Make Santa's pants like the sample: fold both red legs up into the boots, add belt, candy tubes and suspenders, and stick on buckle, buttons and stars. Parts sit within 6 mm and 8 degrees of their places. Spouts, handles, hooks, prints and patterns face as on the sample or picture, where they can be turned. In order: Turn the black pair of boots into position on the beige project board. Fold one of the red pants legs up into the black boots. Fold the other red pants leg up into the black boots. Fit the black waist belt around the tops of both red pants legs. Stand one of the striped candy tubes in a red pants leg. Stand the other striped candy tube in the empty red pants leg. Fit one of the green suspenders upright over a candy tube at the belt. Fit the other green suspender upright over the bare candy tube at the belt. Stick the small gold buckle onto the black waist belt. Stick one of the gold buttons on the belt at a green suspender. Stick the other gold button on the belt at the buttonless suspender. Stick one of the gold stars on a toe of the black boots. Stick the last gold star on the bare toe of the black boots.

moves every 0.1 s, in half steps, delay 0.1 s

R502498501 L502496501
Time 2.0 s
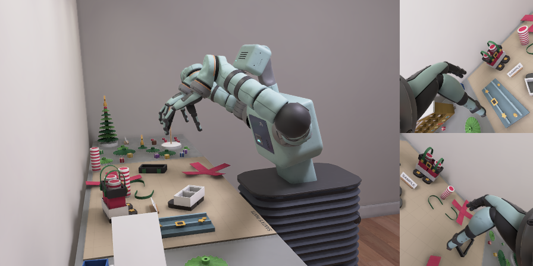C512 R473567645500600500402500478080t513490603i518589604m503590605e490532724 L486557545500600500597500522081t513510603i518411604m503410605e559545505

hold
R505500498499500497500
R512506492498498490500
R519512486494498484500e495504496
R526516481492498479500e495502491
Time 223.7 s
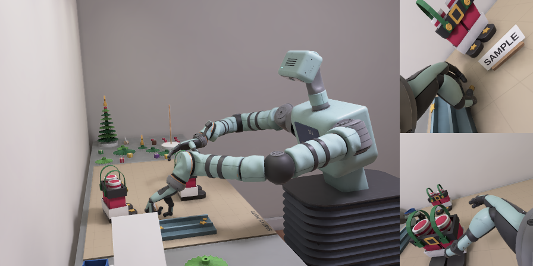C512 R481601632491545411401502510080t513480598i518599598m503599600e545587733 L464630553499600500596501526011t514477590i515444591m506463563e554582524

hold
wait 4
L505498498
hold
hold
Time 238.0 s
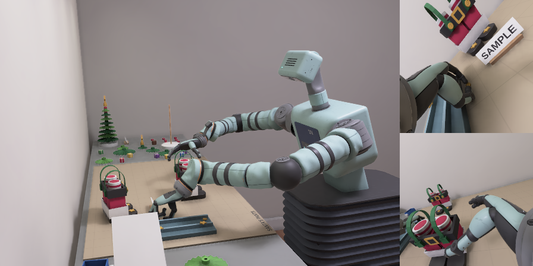C512 R481601632492545411401502510080t513480598i518599598m503599600e545587733 L465633552484599496595517526002t515470589i515448592m506463554e558585519

L506490501
L504488500
L503488499i500502499
L503490499i500501500m500500501
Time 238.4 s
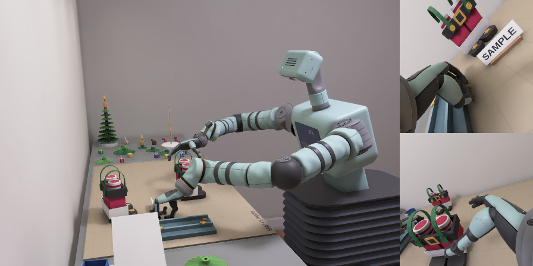C512 R482601632491545411401502510080t513480598i518599598m503599600e545587733 L466631552483598495595518526003t514471590i515450591m506463554e558584519

Lm500500502
hold
Li500502499
hold
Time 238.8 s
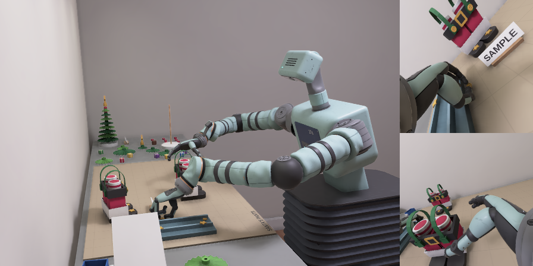C512 R481601632492545411401502510080t513480598i518599598m503599600e545587733 L466631552483598495595518526002t514471590i515449592m506463556e558584519

Lt500499500m500501501
Li500501500m500501502
L502492501
L502484501m500500502
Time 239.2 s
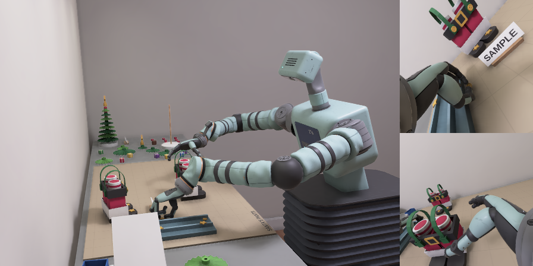C512 R481601632491545411401502510080t513480598i518599598m503599600e545587733 L466630552483598495595517526002t514471590i515449592m506464558e558584519

L503478499m500500502
L503476499t501500500
L503480499m500500502
L503488499
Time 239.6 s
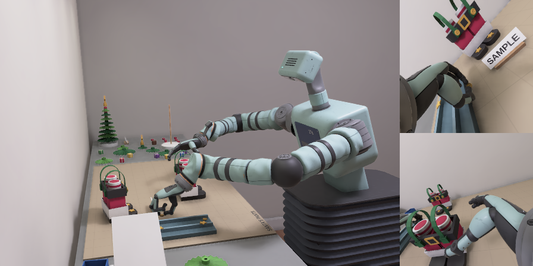C512 R481601632491545411401502510080t513480598i518599598m503599600e545587733 L466627552483598495595518526002t515471590i515449592m506464559e558582518

hold
Lt499500500
hold
hold
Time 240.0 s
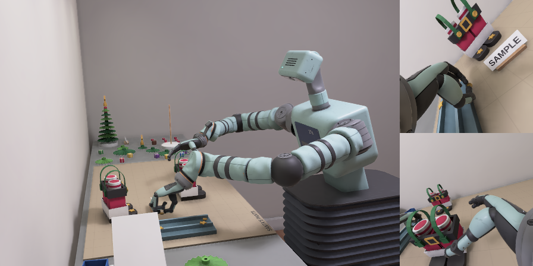C512 R481601632491545411401502510080t513480598i518599598m503599600e545587733 L466626552483598495595518526002t515471590i515450592m506464561e558582518

L523478512488510502500
R502498501 L545460526475520502500
R504498502 L553452529471524503500
L553452529471526503500e506468487
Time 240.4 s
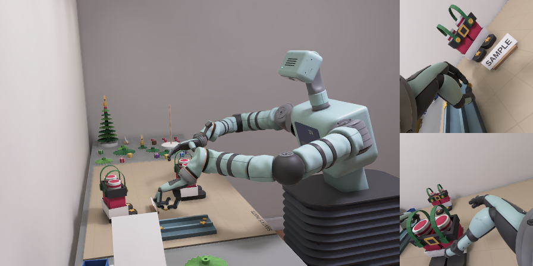C512 R481601632492545411401502510080t513480598i518599598m503599600e545587733 L471621555481597485597521514002t514471590i515450592m506464561e560578515

L553454529471526503500
L553456529471526501500
L553458529471524501500
L551462528471524503500
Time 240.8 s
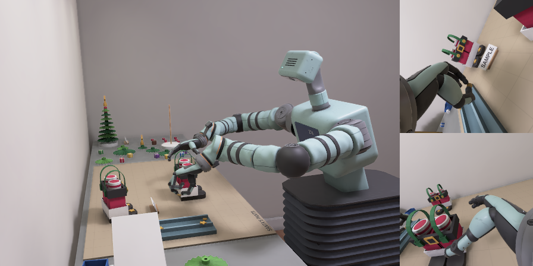C512 R481602632492545411401502510080t513480598i518599598m503599600e545587733 L483610561473591467596524488002t514471590i515450592m506464561e562572512

L546468529471526503500
L543474527471526501500
L542484524471524501500
L539490526472524503500
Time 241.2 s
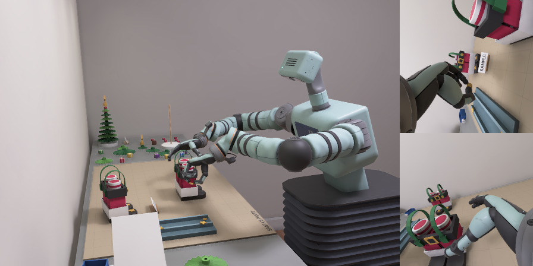C512 R482602632492545411401502510080t513480598i518599598m503599600e545587733 L491605566465582456592521467002t514471590i515450592m506464561e562568512

L535494524472524503500e496488505
L534498523471524503500
L534500523471524501500
L534500523473524502500
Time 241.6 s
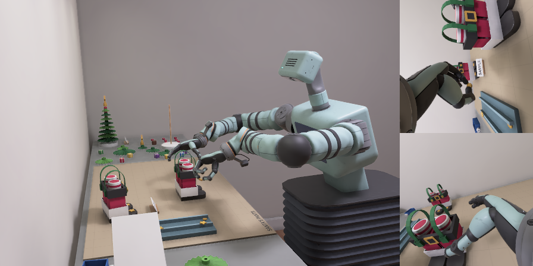C512 R481602632491545411401502510080t513480598i518599598m503599600e545587733 L498605571454570446583514447002t514471590i515450592m506464561e561566513

L529500523472524503500
L525498524471524503500
L521500522471524503500
L518500523472526503500
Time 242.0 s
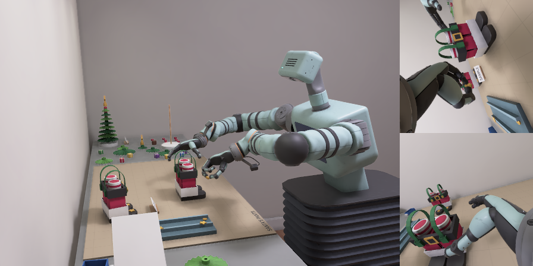C512 R482602632491545411401502510080t513480598i518599598m503599600e545587733 L504605576442557442572502430002t514471590i515450592m506464561e560565515

L514500523473526502500
L509500524473524502500
L508500523471524503500
L507498525471524503500e489486515
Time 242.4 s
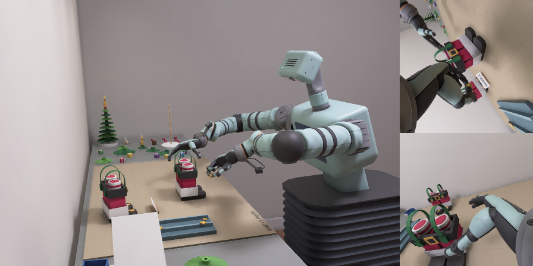C512 R482602632491545411401502510080t513480598i518599598m503599600e545587733 L506605582430543443557487419002t514471590i515450592m506464561e558564517

L507500525472524503500e491484516
L505500524472524503500
L502502525472524503500
L498502525472524503500
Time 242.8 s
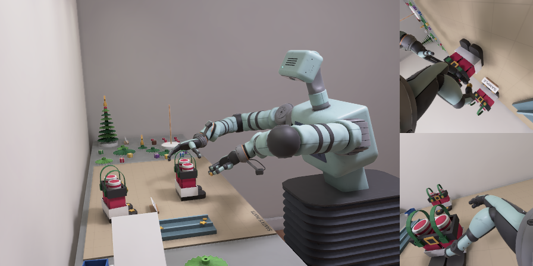C512 R482602632492545411401502510080t513480598i518599598m503599600e545587733 L506605588419529449542470415002t514471590i515450592m506464561e556561521

L495504526471526503500
L493504527471526503500
L492504529473524502500
L491504531473524502500
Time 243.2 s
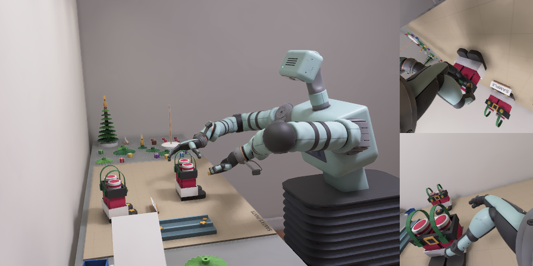C512 R481602632491545411401502510080t513480598i518599598m503599600e545587733 L504606594410517461527452417002t514471590i515450592m506464561e553559526

L489504530472524503500
L489504530472524503500
L489504530472526503500
L489504526473524502500
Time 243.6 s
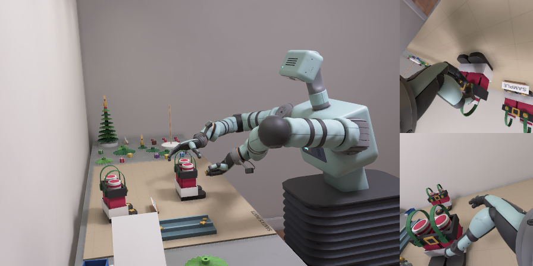C512 R481602632491545411401502511080t513480598i518599598m503599600e545587733 L500608603403507478512433427002t514471590i515450592m506464561e551556532

L496500515484514502500
hold
hold
hold
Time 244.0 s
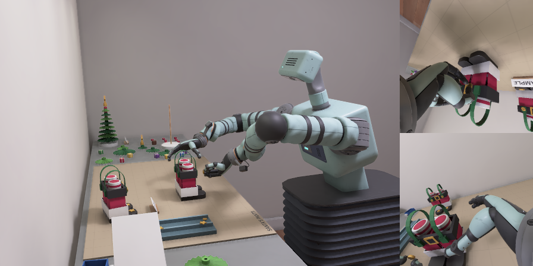C512 R481602632491545411401502510080t513480598i518599598m503599600e545587733 L499608605402505483508428431002t514471590i515450592m506464561e550554533

hold
R501506477 L494498498501498498500e499494508
R501516457 L488498497501496498500
R501516452 L485496494501494498500
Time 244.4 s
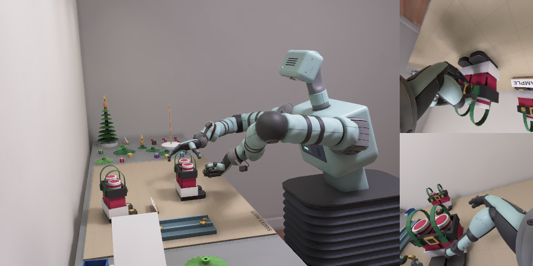C512 R481603629492545411401502510080t513480598i518599598m503599600e543591729 L498608605402506482508428431002t514471590i515450592m506464561e550553534

R501512457 L487496494503494499500
R503508462 L494496498
R503506468
R504506471
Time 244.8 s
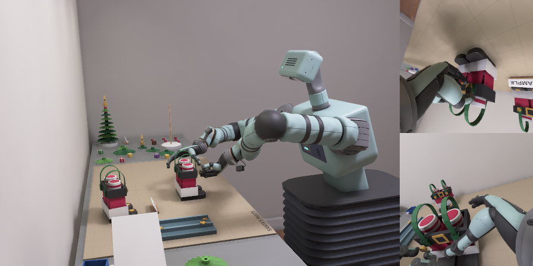C512 R481606620492545411401502510080t513480598i518599598m503599600e539597722 L496608604402507479510429431002t514471590i515450592m506464561e550553535

R505506474
R503502482
hold
R503496499
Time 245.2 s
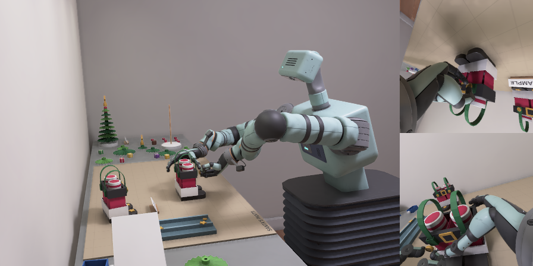C512 R481608616492545411401502510080t513480598i518599598m503599600e538600719 L496608604402507479510429430002t514471590i515450592m506464561e550553535

hold
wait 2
Rt500506503i500495504m500494504
Rt500511505i500489506m500488505
Rt500511505i500486506m500487504
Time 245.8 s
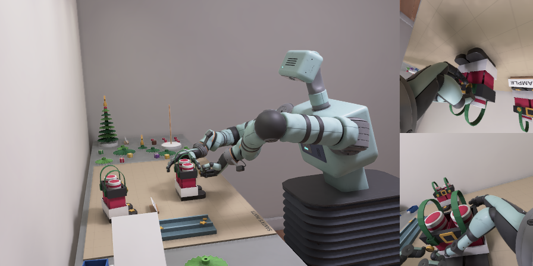C512 R481608616491545411401502510080t513484601i518595601m503594603e538600719 L496608604402507479510429431002t514471590i515450592m506464561e550553535

Ri500484504m500487502
Rt500505502m500490501
Rt500509501i500494500m500494500
Ri499500500m500495500
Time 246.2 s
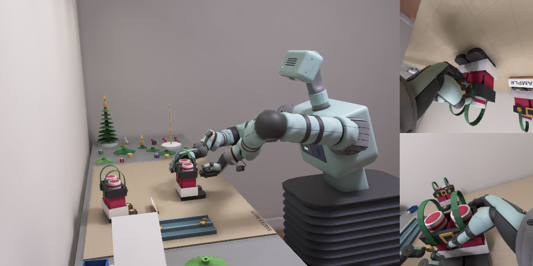C512 R481608616491545411401502510074t513493604i518580605m503581605e538600719 L496608604402507479510429431002t514471590i515450592m506464561e550553535

Rt500498499i500498500m500499500
Rt500499500i500494501m500498500
Rt500504501i500490501m500497500
Rt500507502i500494501
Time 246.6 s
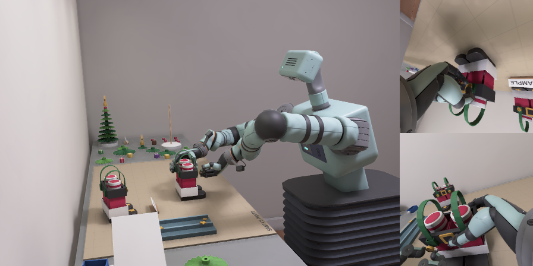C512 R481608616491545411401502511072t513494604i518577606m503579605e538600719 L496608604402507479510429431002t514471590i515450592m506464561e550553535

Rt500512503i500491500m500493500
Rt500512503
hold
hold
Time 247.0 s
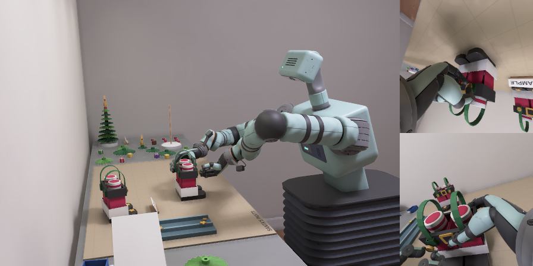C512 R481608616492545411401502510071t513493604i518576605m503578605e538600719 L496608604402507479510429431002t514471590i515450592m506464561e550553535

L499498497
L494496498
L493496497
L494496498
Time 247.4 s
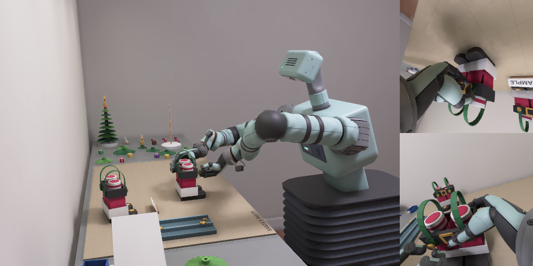C512 R481608616492545411401502510072t513493604i518576605m503578605e538600719 L494608604402507479510429431002t514471590i515450592m506464561e550553535

L495498496
L495498496
hold
hold
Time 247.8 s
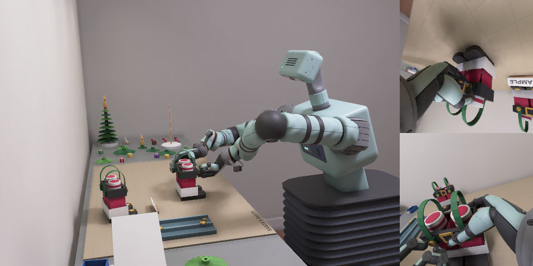C512 R481608616491545411401502511072t513494605i518577605m503579605e538600719 L493608603402507479510429430002t514472590i515450592m506464561e550553534

hold
Rt500506501i500495500m500496500 L503496499
Rt500499500i500499500m500499500 L504496500
Ri500501500m500501500 Lt500501500i500499500
Rt500499500i500502500m500502500 L504498500t500502500i500498500
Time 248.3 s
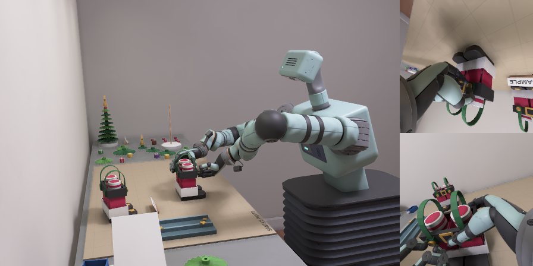C512 R481608616491545411401502511075t513491604i518578605m503580605e538600719 L493608603402507479510429431002t514472590i515450592m506464561e550553534

Rt500499500i500502500m500503500 Lt500503500i500497500
Ri500503500m500503500 L506496501t500505500i499495500
Rt500493496i500510499m500511499 L510496502m500500501
Rt500486492i500518494m500515496 L518496503
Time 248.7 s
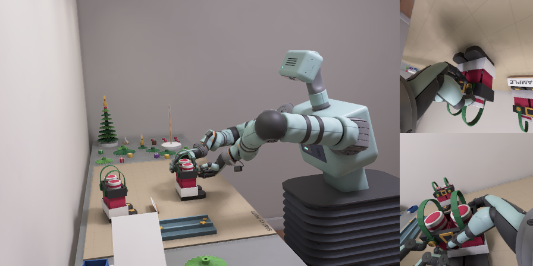C512 R481608616491545411401502510079t513490603i518581605m503583605e538600719 L494608604402507479510429431008t514475590i515446592m506464561e550553535

Rt501487492i500516493m500515494 L542498509
Rt498493496i500510495 L560498513m500500501
Rt499500500 L544496508
R504496502t500503502
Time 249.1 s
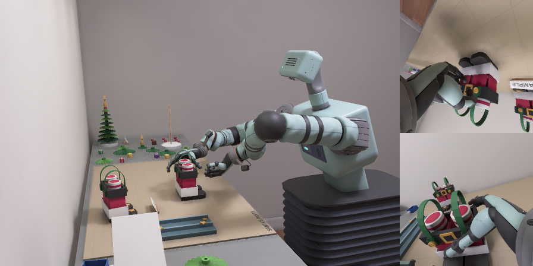C512 R481608616491545411401502510080t513477596i518598599m503599600e538600719 L503608606402507480510429430010t514477590i514444592m506464562e549554536

R501492513t500502501
R500488526
R503484534
R502482540
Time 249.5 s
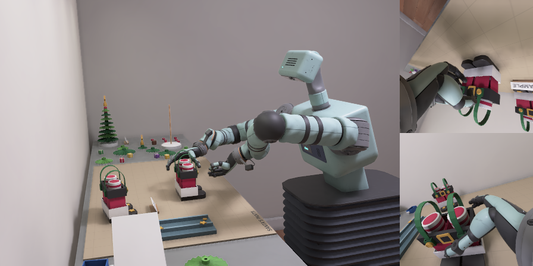C512 R481606620491545411401502511080t513480598i518599599m503599599e540597724 L504608606402507479510429430010t514477590i514444592m506464562e549554536

R504476552e521458542
R505470559e527448549
R505478539e518464529
Re505488509
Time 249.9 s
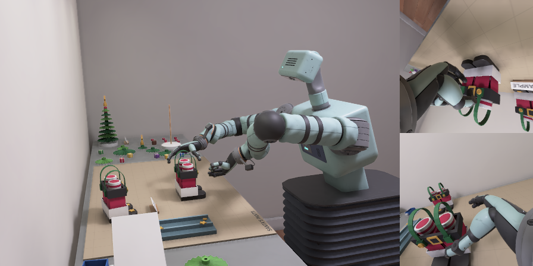C512 R482602631491545411401502511080t513480598i518599599m503599599e545588732 L504608606402507479510429431010t514477590i514444592m506464562e549554536

hold
hold
hold
hold
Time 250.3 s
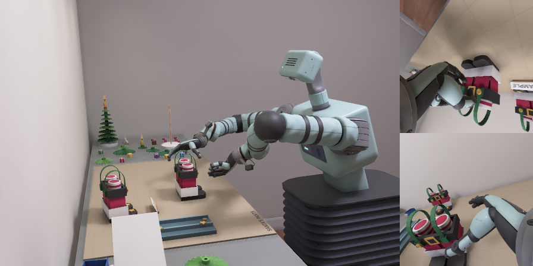C512 R481602632491545411401502510080t513480598i518599599m503599599e545587732 L503608606402507479510429431010t514477590i514444592m506464562e549554536

R503458499
R503420499
R503406499
R503410499
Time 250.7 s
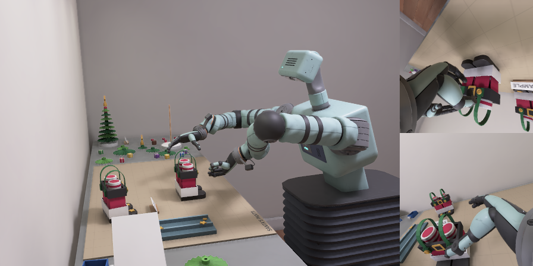C512 R482586632491545411401502511080t513480598i518599599m503599599e544579733 L504608606402507479510429431011t514477590i514444592m506464562e549554536

R503444499
R503478499
hold
hold
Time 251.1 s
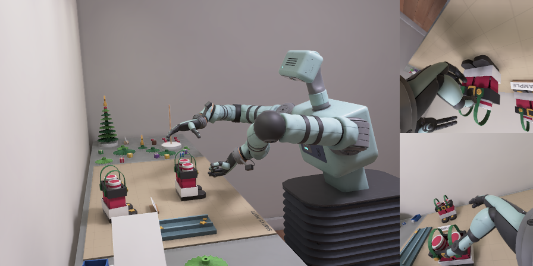C512 R481581632491545411401502511080t513480598i518599599m503599599e543575733 L504608606402507479510429431011t514477590i514444592m506464562e549554536

B500500501
B498504510
B494511527
B490518544
B487522556
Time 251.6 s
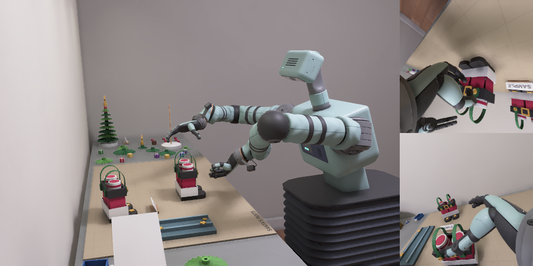C512 R484582617498545411400502503080t513480598i518599599m503599599e538575721 L508608593404507472515428432011t514477590i514444592m506464562e560554525

B486523560
B486522556
B489518545
B494511529
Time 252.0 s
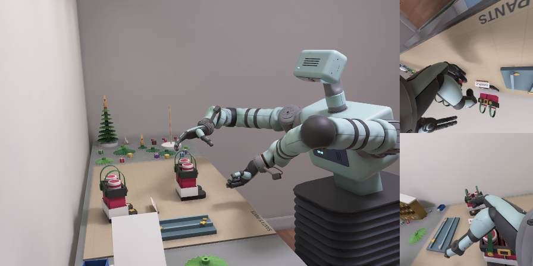C512 R497581583513546412401502487080t513480598i518599599m503599599e532575697 L524608564410507457526429435011t514477590i514444592m506464562e585554507

R498500506498500499500
hold
hold
hold
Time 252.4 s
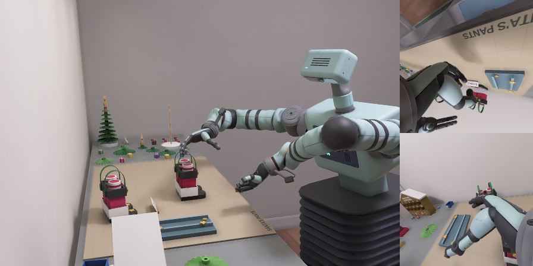C512 R497582581515545412401502485080t513480598i518599599m503599599e531575694 L525608561411507455527429435011t514477590i514444592m506464562e588554505

hold
hold
hold
hold
